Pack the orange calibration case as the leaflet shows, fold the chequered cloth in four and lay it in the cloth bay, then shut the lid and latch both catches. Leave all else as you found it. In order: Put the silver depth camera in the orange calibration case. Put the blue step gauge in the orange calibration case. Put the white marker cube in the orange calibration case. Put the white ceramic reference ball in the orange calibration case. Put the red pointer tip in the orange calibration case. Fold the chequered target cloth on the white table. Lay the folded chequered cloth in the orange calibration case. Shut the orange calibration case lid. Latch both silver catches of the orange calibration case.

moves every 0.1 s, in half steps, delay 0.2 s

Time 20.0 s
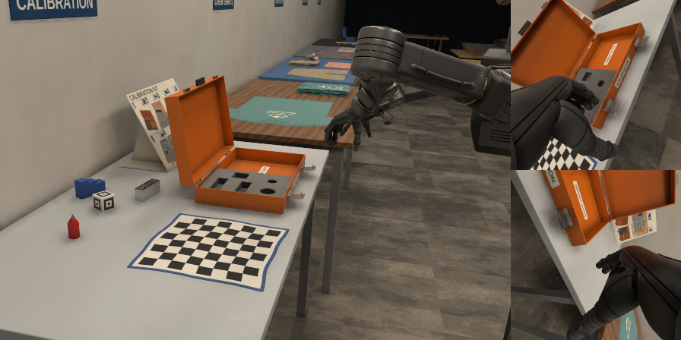C519 R595615690505587550401500511080t513490603i518589604m503590605r489590602l476588586e686563691 L569597591500600500570500429060t513497605i518424606m503424605r490423602l477423591e565527506

hold
hold
hold
hold
hold
hold
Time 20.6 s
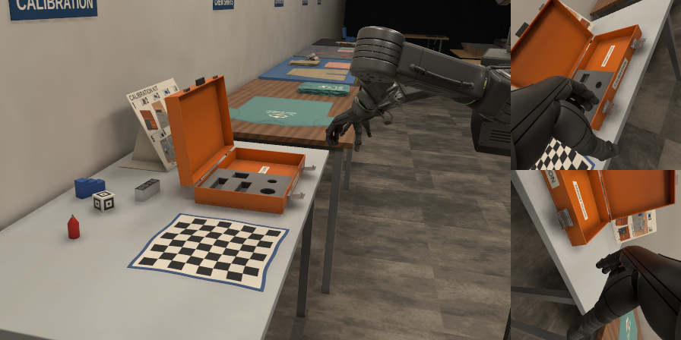C519 R595615690505587550401500511080t513490603i518589604m503590605r489590602l476588586e686563691 L569597592500600500569500428060t513497605i518424606m503424605r490423602l477423591e565527506

L501498496
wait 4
B501501502
B506506508
L500500497 B513513516
B520520525
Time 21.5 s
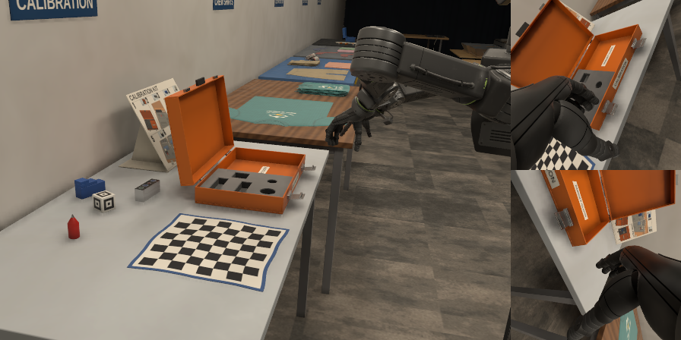C519 R594615690505587550401500510080t513490603i518589604m503590605r489590602l476588586e684563691 L569597591500600500570500428060t513497605i518424606m503424605r490423602l477423591e564527504

B526526534
B531533543
B536539550
B540544555
B544547560
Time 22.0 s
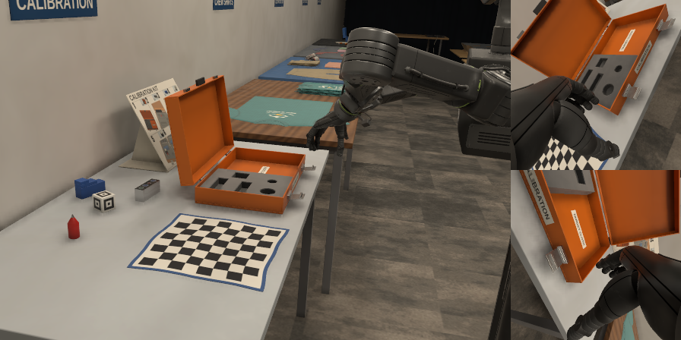C519 R563615673499587550400500499080t513490603i518589604m503590605r489590602l476588586e648563683 L549598572500600500577500437060t513497605i518424606m503424605r490423602l477423591e554528482

B547550564
B549553567
B549555568
B549555569
B549553568
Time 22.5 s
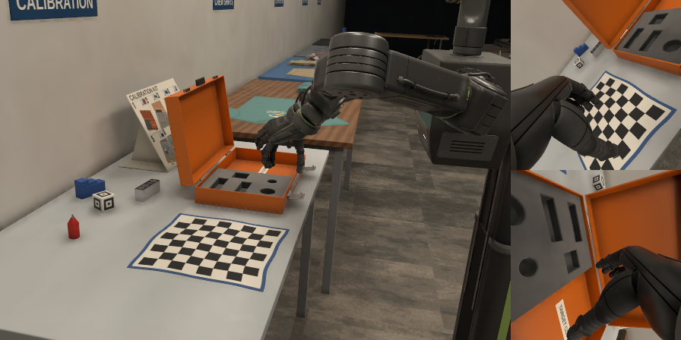C519 R510615631488587549403500477080t513490603i518589604m503590605r489590602l476588586e589563659 L518598530500600500590500455060t513497605i518424606m503424605r490423602l477423591e543527442

R506496499500500500500 B547551565
B544548561
B541544556
B537539550
B532534543
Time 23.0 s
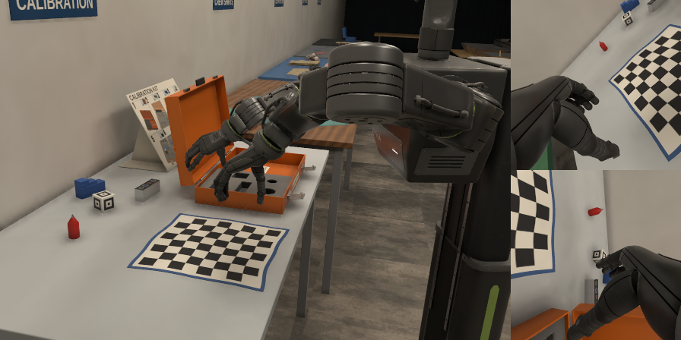C519 R466615576478587545411500455080t513490603i518589604m503590605r489590602l476588586e538563623 L497598479500600500597500477060t513497605i518424606m503424605r490423602l477423591e541527401

B527528536
B521521527
B514514518
B507507509
hold
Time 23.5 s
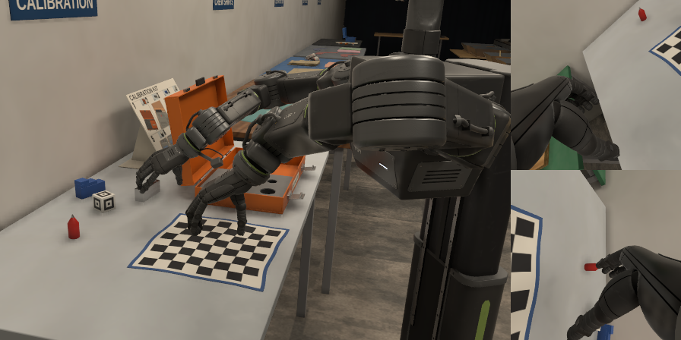C519 R447615540472586542417500444080t513490603i518589604m503590605r489590602l476588586e515563599 L491598447500600501600500490060t513497605i518424606m503424605r490423602l477423591e544527379

hold
hold
hold
hold
hold
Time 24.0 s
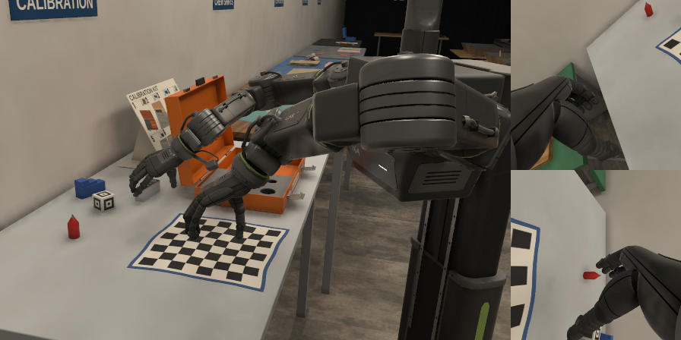C519 R446615538471587541418500443080t513490603i518589604m503590605r489590602l476588586e514563598 L491597446500600500600500491060t513497605i518424606m503424605r490423602l477423591e544527378

hold
hold
hold
hold
hold
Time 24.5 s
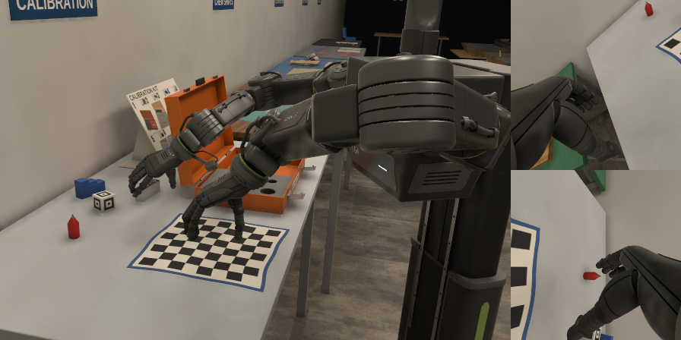C519 R446615538471587541418500443080t513490603i518589604m503590605r489590602l476588586e514563598 L491597446500600500600500491060t513497605i518424606m503424605r490423602l477423591e544527378

R495500516500506500500t500504501i500496501m500496500r500496500l500497502
R488502536500514500500t500509501i500491501m500490500r500491500l500493504
R475504568500526500500t500511501i500487501m500488500r500488500l500491504
R466506594500538500500t500513500i500488500m500488500r500488500l501490504
R458508611500544500500t500511500i500490500m500489500r500488500l501491503
R455510618502548501500t500505500i500498500m500498500r500494500l500495502
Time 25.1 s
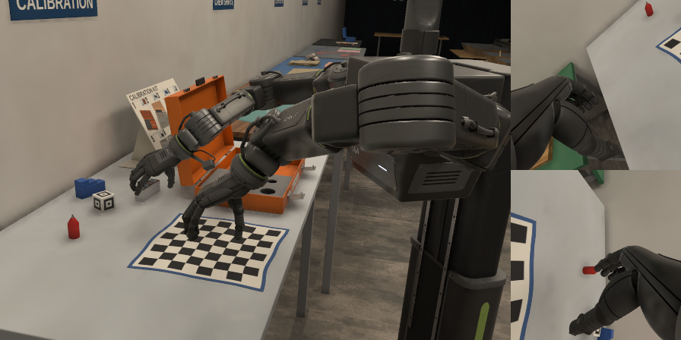C519 R443616544475587543414500450066t513499605i518578606m503579605r490580602l476580590e515563600 L491597446500600500600500491060t513497605i518424606m503424605r490423602l477423591e544527378

R453510622502550501500t500502500i500499500m500499500r500499500l500496501
R453510622502550501500t500503500i500499500m500499500r500498500l500498500
R452508619502550501500t500512500i500494500m500496500r500498500
R453508614502550501500t500501500i500499500m500498500r500498500
R452508612502550501500t500504500i500498500m500498500e477506481
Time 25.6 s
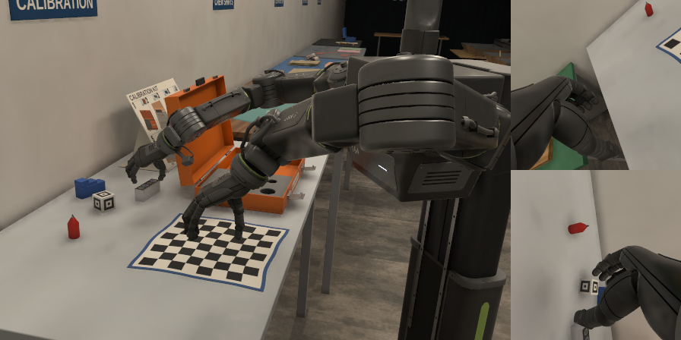C519 R434618567490587549402501480051t513508605i518572606m503573605r490571602l477572592e516562601 L490597446500600500600500491060t513497605i518424606m503424605r490423602l477423591e544527378

R452508609502550501500t500496500i500501500e469504475
R452508606500550503500e464508468
R453510604500548503500
R457522605502544501500
R464536603502536501500
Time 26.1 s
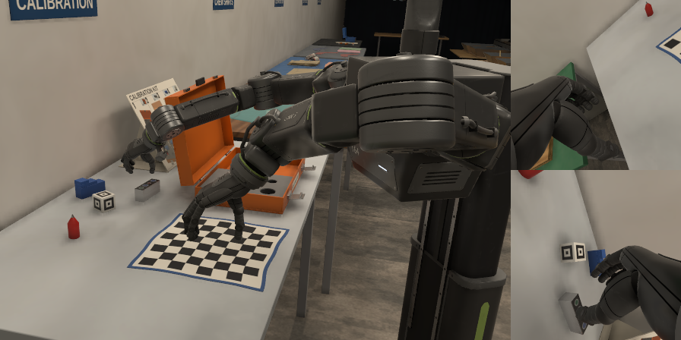C519 R425620589507587549401501514047t513510605i518570606m503570605r490570602l477572592e511564596 L490597446500600500600500491060t513497605i518424606m503424605r490423602l477423591e544527378

R478544588502526501500
R489544566
R499530539
R501516518
hold
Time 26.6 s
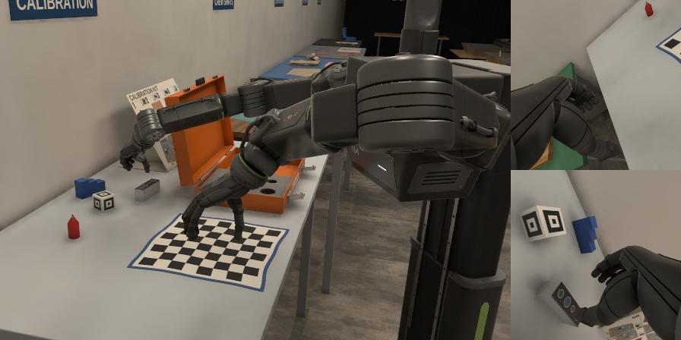C519 R420628607518587547406501534047t513510605i518570606m503570605r490570602l477572592e506568590 L490597446500600500600500491060t513497605i518424606m503424605r490423602l477423591e544527378

hold
hold
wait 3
R504496495
hold
hold
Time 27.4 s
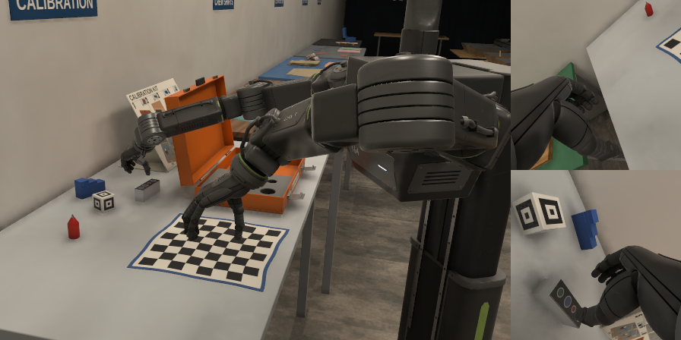C519 R420629608517587547406500534047t513510605i518570606m503570605r490570602l477572592e506568590 L490597446500600500600500491060t513497605i518424606m503424605r490423602l477423591e544527378

hold
hold
R505510506t500502500i500499500r500498500l500498500
R508522513t500509499i500496500m500497500
R514542525t500502500i500499500m500499500
R516556532t500510499i500495500m500496500
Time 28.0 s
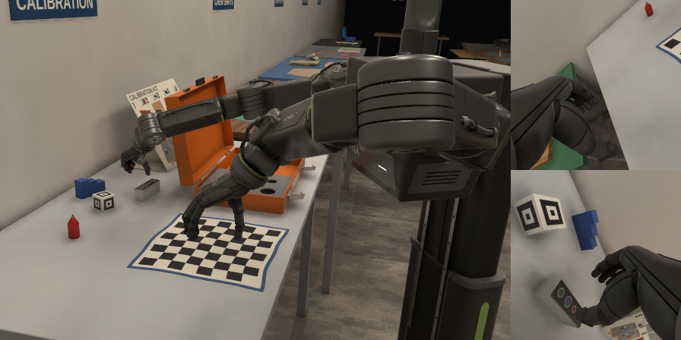C519 R420630609517587547406500534047t513510605i518569606m503570605r490569602l477571592e507569590 L490597446500600500600500491060t513497605i518424606m503424605r490423602l477423591e544527378

R517560535t500496500i500501500m500499500
R516556532t500501500i500497500m500497500r500497500l500498500
R513546527t500503500i500493500m500493500r500492500l500492500
R512536521t500510500i500488500m500488500r500488500l500489500
R509522512t500502500i500498500m500499500r500493500l500493500
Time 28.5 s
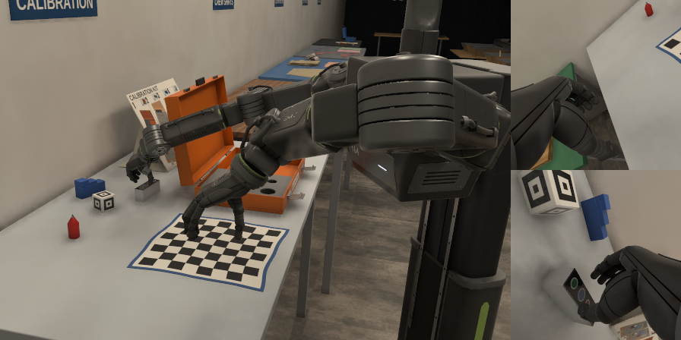C519 R422640615517587547406500534038t513515604i518566606m503566605r490567602l477569592e507573588 L490597446500600500600500491060t513497605i518424606m503424605r490423602l477423591e544527378

Rt501509498i500496499m500499499r500495500l500495500
Rt501517495i500492497m500498498
R503500500t502521493i500488496m500495498
Rt502519494m500495499r500496499
Rt502519494i499487497m500494499l500498500
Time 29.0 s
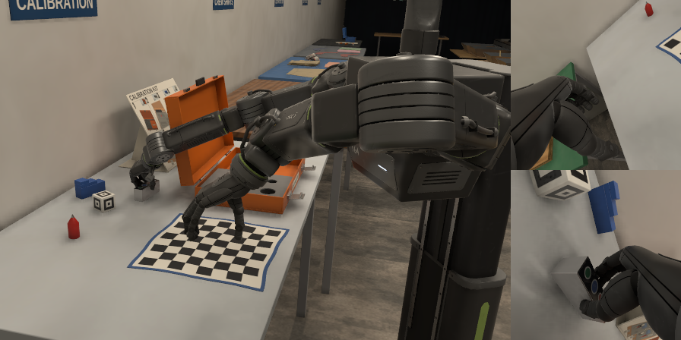C519 R423644617517587547406500534026t513522604i518560605m503560605r490557602l477558592e507575587 L491597446500600500600500491060t513497605i518424606m503424605r490423602l477423591e544527378

hold
R501496498
R499482492
R495462479
R490430463
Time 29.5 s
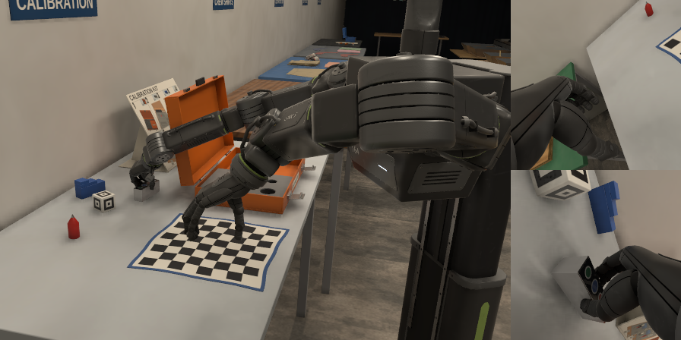C519 R423644617517587547406500534025t513522604i517559605m503560605r489556602l477556592e507575587 L490597446500600500600500491060t513497605i518424606m503424605r490423602l477423591e544527378

R486404448
R486384435500498500500e494454515
R492378427500496500500
R516392417500486500500t500519494
R548412411500478500500
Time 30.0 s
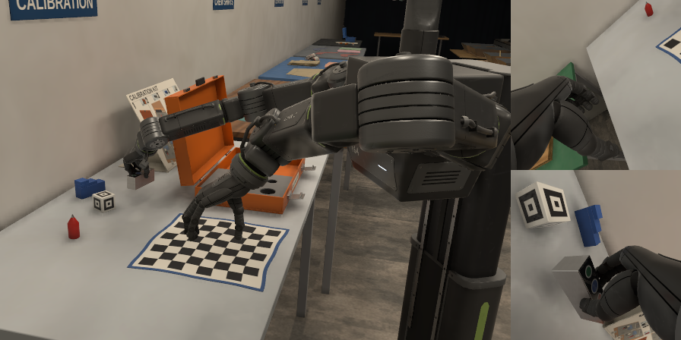C519 R420627607516587547406500533025t514522604i517559605m503560605r489555602l477556592e507568591 L490597446500600500600500491060t513497605i518424606m503424605r490423602l477423591e544527378

R582442409500468500500
R604466410501460498500
R618486411500456497500
R625494415500454497500
R631498423500452497500
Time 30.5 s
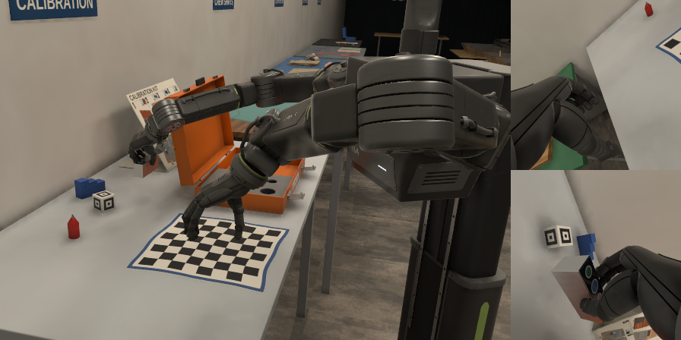C519 R433616590505586550401499513025t514522604i517559605m503560605r489555602l477556592e518560602 L491597446500600500600500491060t513497605i518424606m503424605r490423602l477423591e544527378

R635498435500452497500
R636496454500452497500
R635496473498456499500t499519494
R632498496498458499500
R628498512497460498500e614422527
